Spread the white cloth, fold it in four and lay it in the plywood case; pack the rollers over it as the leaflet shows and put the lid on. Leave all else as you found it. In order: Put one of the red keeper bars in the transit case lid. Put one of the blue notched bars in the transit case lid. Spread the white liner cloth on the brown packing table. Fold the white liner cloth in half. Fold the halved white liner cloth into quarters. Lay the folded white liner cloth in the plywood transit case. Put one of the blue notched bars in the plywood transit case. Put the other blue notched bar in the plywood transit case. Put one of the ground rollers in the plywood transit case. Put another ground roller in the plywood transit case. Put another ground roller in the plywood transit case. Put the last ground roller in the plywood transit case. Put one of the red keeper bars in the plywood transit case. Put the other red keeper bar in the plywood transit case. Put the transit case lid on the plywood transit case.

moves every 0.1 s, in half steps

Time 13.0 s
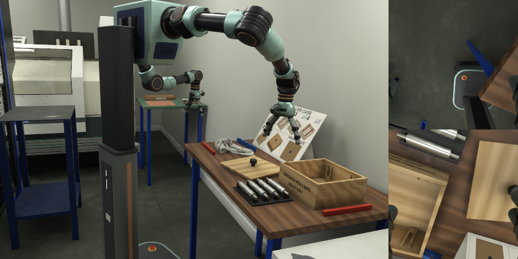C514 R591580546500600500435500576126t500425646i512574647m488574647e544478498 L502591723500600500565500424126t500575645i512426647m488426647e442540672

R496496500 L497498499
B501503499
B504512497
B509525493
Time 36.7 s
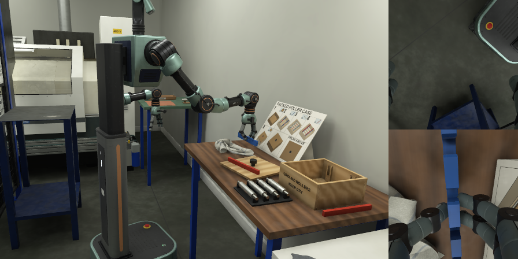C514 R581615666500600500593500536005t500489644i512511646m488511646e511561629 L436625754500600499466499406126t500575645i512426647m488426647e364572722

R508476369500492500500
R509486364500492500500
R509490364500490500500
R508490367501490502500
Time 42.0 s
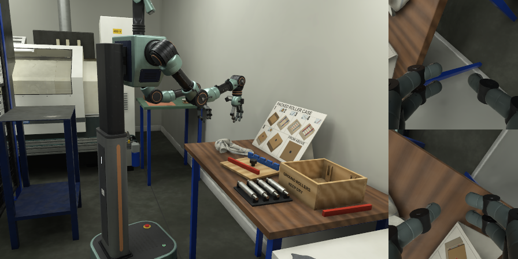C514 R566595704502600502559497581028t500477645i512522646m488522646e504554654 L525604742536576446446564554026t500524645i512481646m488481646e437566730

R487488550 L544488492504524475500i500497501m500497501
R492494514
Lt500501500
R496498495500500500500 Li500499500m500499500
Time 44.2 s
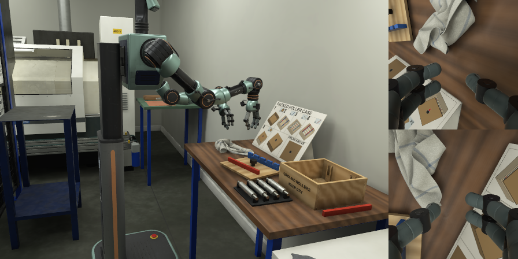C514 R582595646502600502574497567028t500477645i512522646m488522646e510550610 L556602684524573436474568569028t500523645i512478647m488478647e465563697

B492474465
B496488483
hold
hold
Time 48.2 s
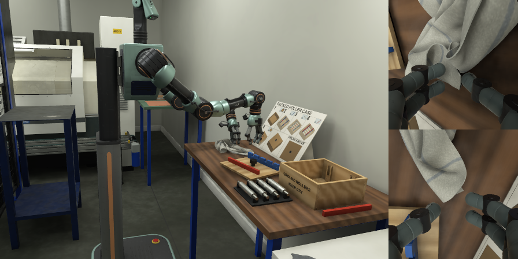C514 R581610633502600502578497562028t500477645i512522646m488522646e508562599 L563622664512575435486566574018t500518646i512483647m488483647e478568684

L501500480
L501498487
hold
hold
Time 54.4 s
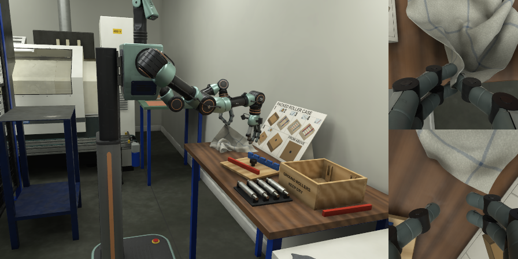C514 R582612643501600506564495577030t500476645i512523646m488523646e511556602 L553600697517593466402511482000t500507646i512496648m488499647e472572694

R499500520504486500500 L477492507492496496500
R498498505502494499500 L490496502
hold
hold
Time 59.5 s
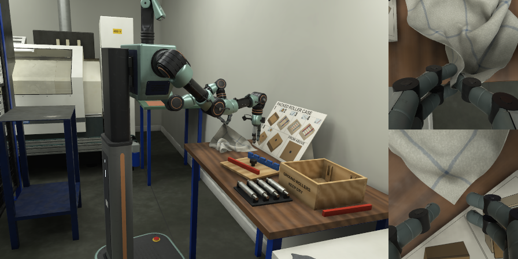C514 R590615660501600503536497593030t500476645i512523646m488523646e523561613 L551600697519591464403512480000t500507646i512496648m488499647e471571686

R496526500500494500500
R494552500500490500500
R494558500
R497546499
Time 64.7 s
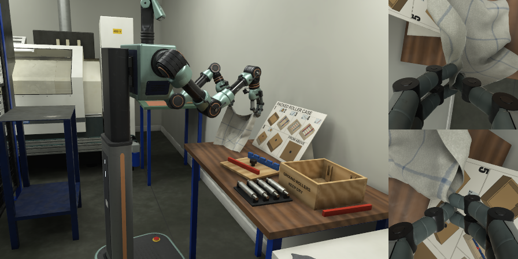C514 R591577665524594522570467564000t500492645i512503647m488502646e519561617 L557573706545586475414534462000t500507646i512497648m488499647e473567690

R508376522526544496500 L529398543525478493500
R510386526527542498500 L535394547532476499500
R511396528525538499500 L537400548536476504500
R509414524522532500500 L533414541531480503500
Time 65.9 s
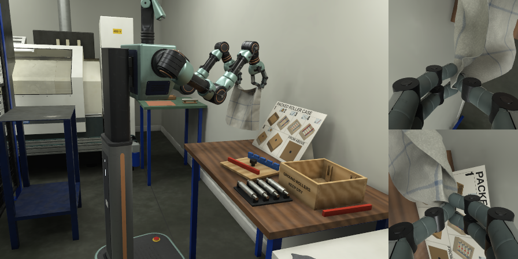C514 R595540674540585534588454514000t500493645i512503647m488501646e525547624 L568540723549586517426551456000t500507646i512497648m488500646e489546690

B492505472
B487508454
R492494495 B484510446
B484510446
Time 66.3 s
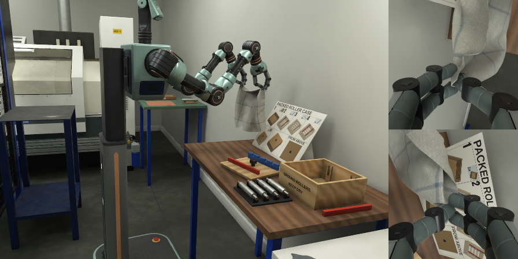C514 R596540655543585529589454503000t500493645i512503647m488501646e520547614 L575540707550586511421551465000t500507646i512497648m488499646e491546683

B488508456
B493505474
hold
L504502505
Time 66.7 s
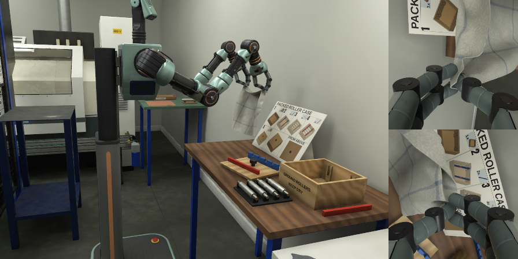C514 R593540641546585525588454496000t500493645i512503647m488501646e515547606 L577540694551586507418551472000t500507646i512497648m488499646e493546678

hold
hold
hold
hold
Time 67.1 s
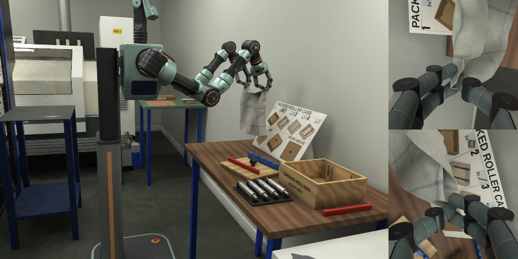C514 R594540642546585525589454496000t500493645i512503647m488501646e515547607 L578540694551586507418551472000t500507646i512497648m488499646e493546678

hold
hold
hold
hold
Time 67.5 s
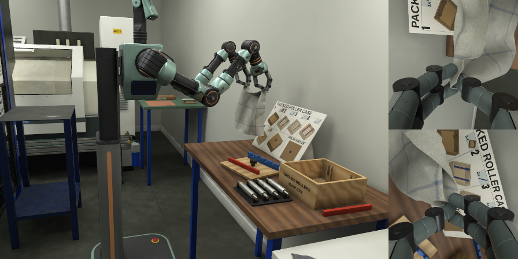C514 R594540642546585525589454496000t500493645i512503647m488501646e515547607 L578540695551586507418550472000t500507646i512497648m488499646e493546678

hold
hold
hold
hold
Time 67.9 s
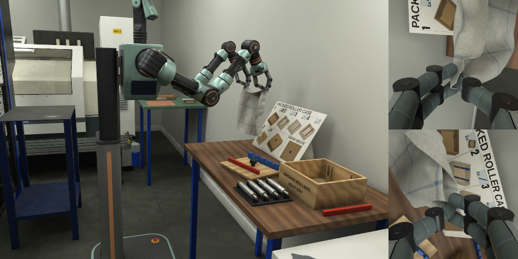C514 R594540642546585525589454496000t500493645i512503647m488501646e515547607 L577540694551586507418551472000t500507646i512497648m488499646e493546678

R501498487 L494498513
R504498475 L489498523
R503498480 L490498519
hold
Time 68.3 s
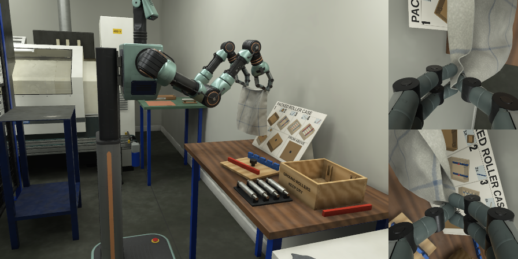C514 R595540639546585525588454496000t500493645i512503647m488501646e516547604 L576540698551586507418551472000t500507646i512497648m488499646e493547681

hold
R497498499
hold
hold
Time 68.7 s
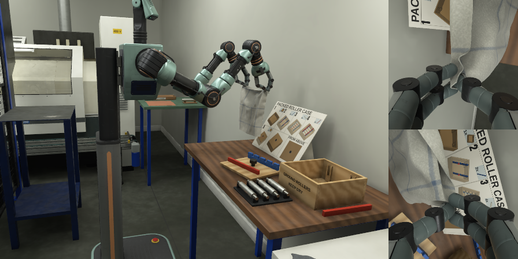C514 R595540639546585525589454496000t500493645i512503647m488501646e516547604 L576540698551586507418551472000t500507646i512497648m488499646e492547681

hold
hold
hold
hold
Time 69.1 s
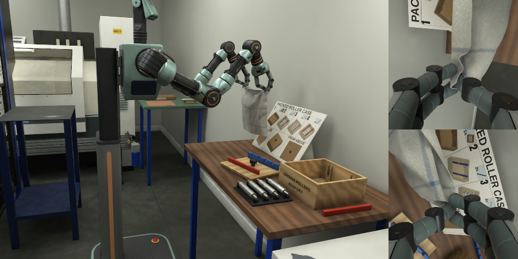C514 R595540639546585525589454496000t500493645i512503647m488501646e516547604 L576540698551586507418551472000t500507646i512497648m488499646e492547681

hold
hold
hold
hold
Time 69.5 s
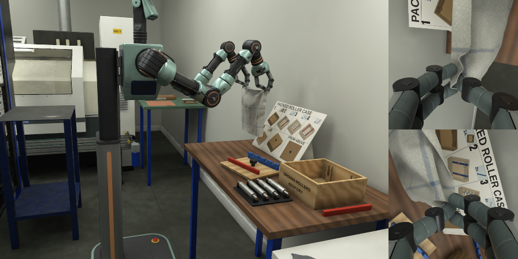C514 R595540638546585525589454496000t500493645i512503647m488501646e516547604 L576540698551586507418551472000t500507646i512497648m488499646e492547681

hold
hold
hold
hold
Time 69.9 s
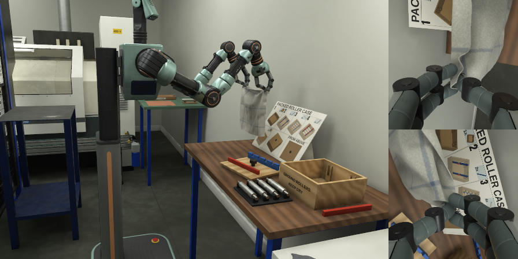C514 R595540638546585525589454496000t500493645i512503647m488501646e516547604 L576540698551586507418551472000t500507646i512497648m488499646e492547681

hold
hold
hold
hold
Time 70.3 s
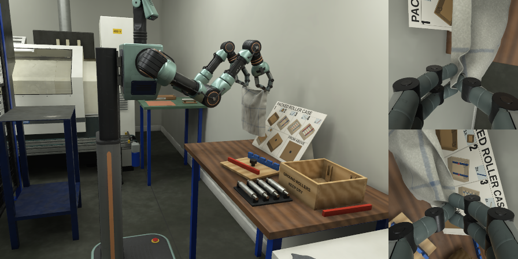C514 R595540639546585525589454496000t500493645i512503647m488501646e516547604 L576540698551586507418551472000t500507646i512497648m488499646e492547681

hold
R496522500494500507500 L496524500500500506500
R493550498486502514500 L493550498501500515500
R491570499481502518500 L492570496501498521500
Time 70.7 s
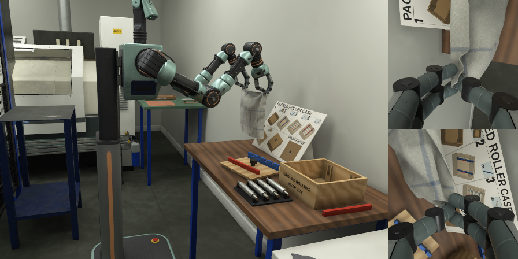C514 R594545638542588521591458498000t500493645i512503647m488501646e516548605 L576545698547588507416547472000t500507646i512497648m488499646e492548681

R490578502478502521500 L492578496502498523500
R487580500479502523500 L489582498501498521500
R484578497482502522500 L483578496501500519500
R476576492493502515500 L474574493497500514500
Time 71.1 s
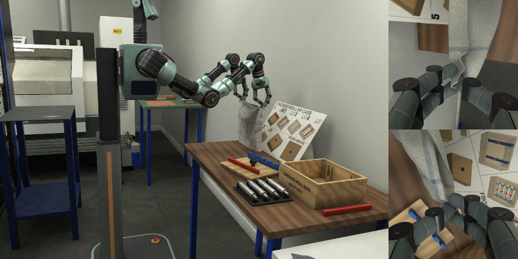C514 R592563638527596507596473501000t500493645i512503647m488501646e514549606 L574563697532594508410533472000t500507646i512497648m488499646e490552679

R463572488505500509500 L463570488491502510500
R452566482518496504500 L452566486486502503500
R445560478526494501500 L443560485482502498500
R440558478527494503500 L441558484482504496500
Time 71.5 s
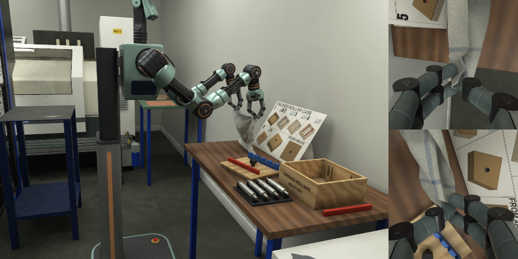C514 R583577635523596517597477501000t500493645i512503647m488501646e506563601 L565577694529596499409527470000t500507646i512497648m488499647e482563678

R441560479525496504500 L441558484480504497500
R444560481525496504500 L443560485480504499500
R444562481525496504500 L443562485480502499500
R443560479523496504500 L442560483480502499500
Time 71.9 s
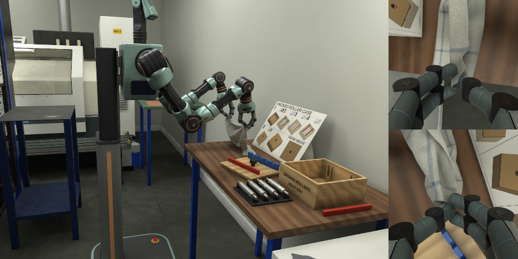C514 R571590631520591535598479500000t500493645i512503647m488501646e493577591 L553590691531594485408525469000t500507646i512497648m488499647e469575679

R440558478520498503500 L440558482482504498500
R438556478516498503500 L438556483485502499500
R437552481510498503500 L436552483489502500500
R435552480 L434550482493502498500
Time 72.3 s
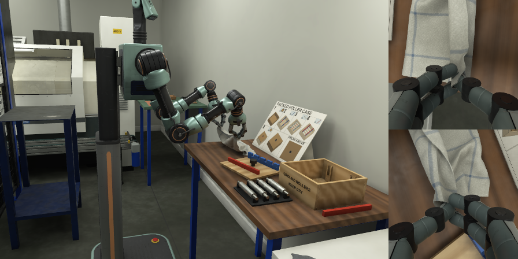C514 R558602627518587546598481499000t500493645i512503647m488501646e479586581 L540602687531591474408522468000t500507646i512497648m488499647e454584680

R433550480501500502500 L435550480
R435546480 L434548478497500499500
R435548480501502502500 L434548478
R435548480 L435546480496500501500
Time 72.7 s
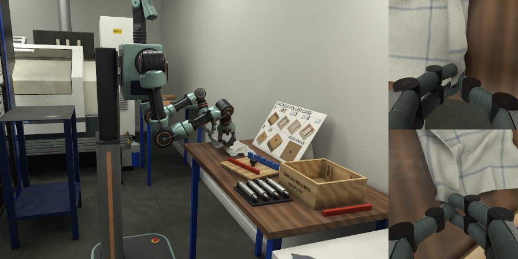C514 R545613623517587546598482498000t500493645i512503647m488501646e463590577 L526613683532590472408523467000t500507646i512497648m488499647e437589674

R432548478 L433546480496500501500
R432542478500500504500 L431542481496500501500
R430540477497498510500 L428542478496502501500
R435532480495496515500 L434532478495502504500
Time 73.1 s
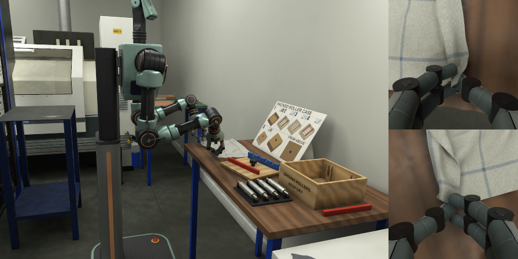C514 R530623619514588546599485499000t500493645i512503647m488501646e447591572 L512623678531590469408521467000t500507646i512497648m488499647e421591670

R444524482496496517500 L444524482496502506500
R468512489498498511500 L467514491
L488504496499500503500
hold
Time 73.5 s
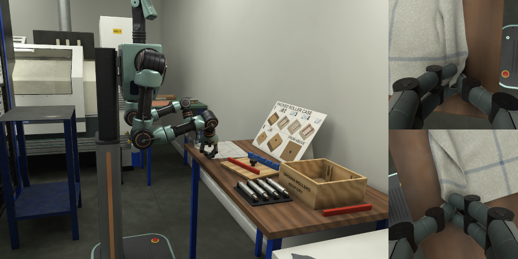C514 R522626616507589544600493500000t500493645i512503647m488501646e444590570 L504626676529590468407518467000t500507646i512497648m488499647e414590669

hold
R490500497 L493500498501496480500
R480500493501500502500 L484498497503492458500
R473498491 L477496496506490448500
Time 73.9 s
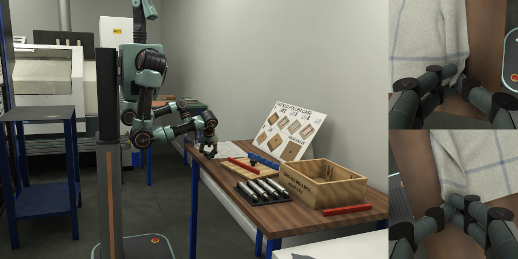C514 R521626616506589545600493500000t500493645i512503647m488501646e442590570 L503626676541586469411530465000t500507646i512497648m488499647e405589667

R474498488503500501500 L478494493506490448500
R477498489503498503500t500511495i500490495m500494497 L481494494506490448500
R479498491503498503500 L483494496506490448500
R480498493i500489495m500493497 L483494496506490448500
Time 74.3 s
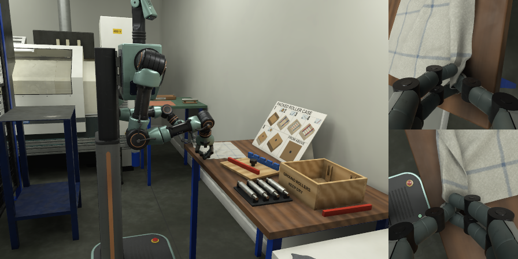C514 R516626613504589546600495501000t500493645i512503647m488501646e439590566 L500624675572566477431562462000t500507646i512497647m488499647e383580663

R480498493503500501500 L482496498505492451500
R485498495 L488498502505492468500
Rt500512494
Rm500492496 L500498500t500487494i500511495m500509496
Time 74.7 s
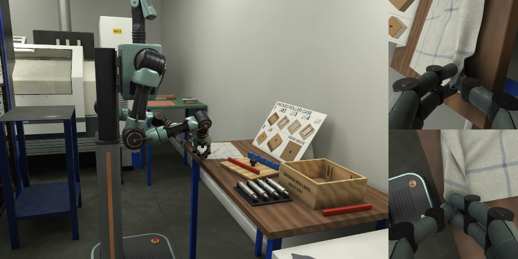C514 R513625612504588547600495501000t500493645i512503647m488501646e436589564 L498623675586548482449577461000t500507646i512497647m488499647e375575660

Ri500488495 Lt500491496i500508496m500506497
Lt500492497i500507497m500505498
hold
Ri500488494
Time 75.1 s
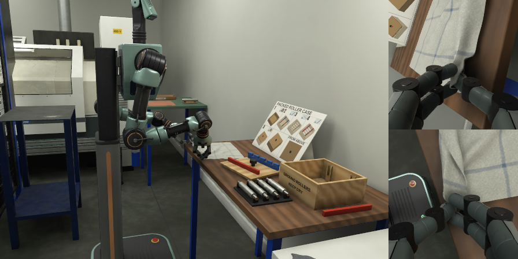C514 R513625613504588547600495501000t500493645i512503647m488501646e436589564 L498624675586548482449577461000t500507646i512497648m488499647e375575660

R502500499
hold
hold
hold
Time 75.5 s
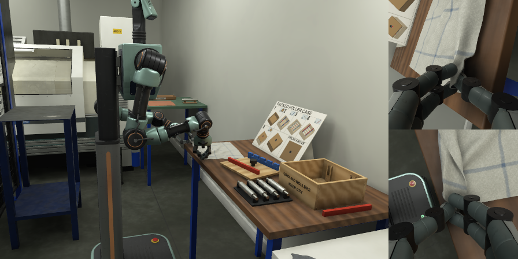C514 R514626612504588547600495501000t500493645i512503647m488501646e437589564 L498624675586548482449577461000t500507646i512497648m488499647e375575660

R517472504504492492500 L517472504498502505500
R534442511507484485500 L536444510495504510500
R550420513511478479500 L551422517495504515500t500491496m500506497
R558410517512474476500 L558412519494506517500t500492497
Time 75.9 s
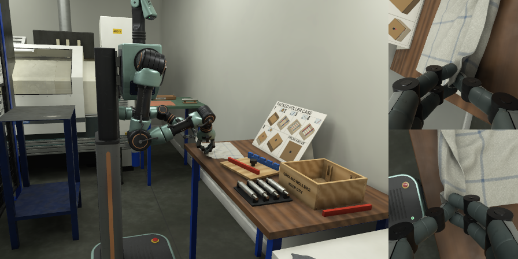C514 R518618614506586550599488508000t500493645i512502647m488501646e444590562 L502616676583552480445573461000t500507646i512497648m488499647e381579664

R562402517513470472500 L561404520494506519500t500491496
R563402519514470469500 L561404520494506517500t500492497
R560402518513472467500 L559404521494506517500
R561398520513474465500 L562400522494506517500t500491496
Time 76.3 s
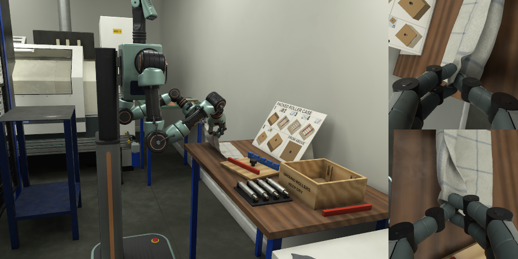C514 R534594618513578561588462528000t500493645i512502647m488502646e463591557 L517594681574562473433562460000t500507646i512496648m488499647e404590676

R563404521508476465500 L562408522496504517500t500492497
R570406523503478463500 L568408522497504516500
R576418525493482464500 L575418523503502514500
R583424529481486462500 L585424526511498513500m500506497
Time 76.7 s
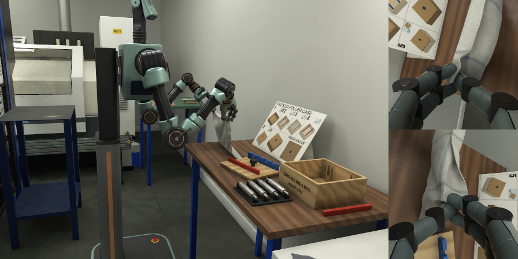C514 R547577623521572566572443539000t500493645i512501647m488502646e482587563 L530577685566569470426554461000t500507646i512496648m488498647e438589687

R591434532471490464500 L592434528519494512500
R596440534464494467500 L593438527524492512500t500492496i500508496
R596444534459494471500 L595442526526490514500t500490496i500509496m500507497
R594446535454494475500t500512494 L595444526530490517500t500489495i500510495m500508496
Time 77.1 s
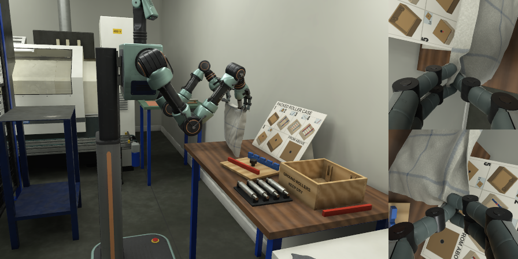C514 R570563630536579549552439560000t500494645i512501647m488502646e497576589 L552563692559580486422552465000t500507646i512496648m488498647e468576681

R596444534450494480500 L595444526533492520500t500488494i500511495m500509495
R594448533446494488500 L593448525533492524500t500487493i500512494m500510495
R581454529448494494500 L582454520531494525500t500486493i500513494m500511495
R562466524459494498500 L562466517525496521500
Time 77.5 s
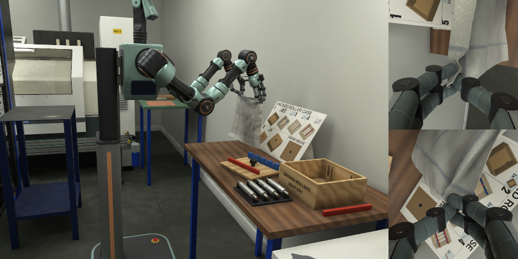C514 R590553637542589520543461581000t500495644i512501647m488502646e510555605 L571553698544590507415544472000t500506646i512496648m488498647e489554679

R534478511476496498500 L533478509515496511500
L508490504508498504500
L496498500t500488494i500512494m500509495
Lt500492496i500509496m500506497
